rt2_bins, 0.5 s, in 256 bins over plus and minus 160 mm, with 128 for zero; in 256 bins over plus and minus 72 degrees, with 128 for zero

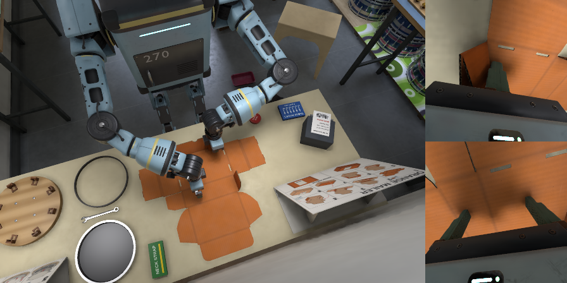R 508 -50 855, 0 0 -100, -100 1 0, 110. L 395 74 861, 15 -1 -99, 99 -1 15, 0. Base. Camera 787 -59 1873, -39 12 -91, 32 95 -1

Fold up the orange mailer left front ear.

0 128 128 128 128 128 128 0 144 147 137 128 140 134 254 128 128 128
